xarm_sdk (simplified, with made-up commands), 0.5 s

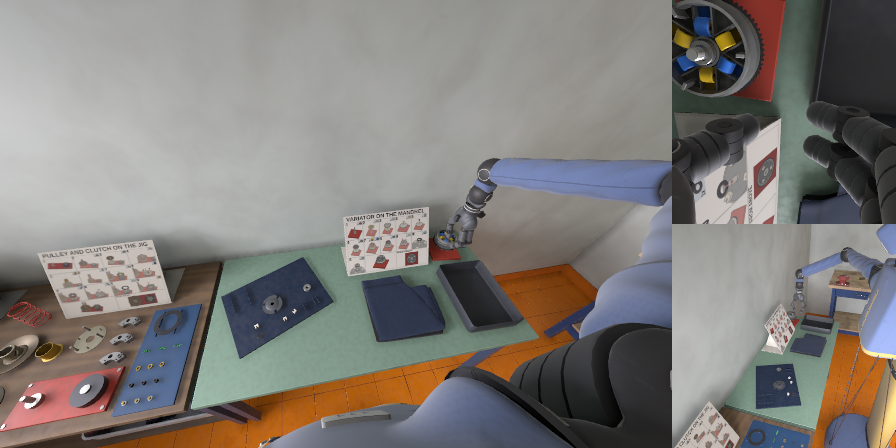R 647 -749 965, 1 4 -100, -99 14 -1, 36, tips 0 -31 178, 15 27 179, -15 28 180. Base. Camera 136 -35 1734, 69 -21 -69, -29 -96 -1
arm.set_servo_cartesian([646.9, -749.1, 965.2, -179.6, 2.4, -98.1])
arm.set_gripper_position(201)
arm.move_thumb(0.0, -31.1, 178.0)
arm.move_index(15.2, 27.2, 179.0)
arm.move_middle(-15.2, 27.6, 179.7)
base.move(0.0, 0.0, 0.0)

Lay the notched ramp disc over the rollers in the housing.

arm.set_servo_cartesian([597.3, -638.7, 961.9, -179.8, 2.2, -94.2])
arm.set_gripper_position(422)
arm.move_thumb(0.0, -49.3, 176.8)
arm.move_index(15.2, 48.1, 178.0)
arm.move_middle(-15.2, 48.5, 178.6)
base.move(0.1, 0.0, 0.1)
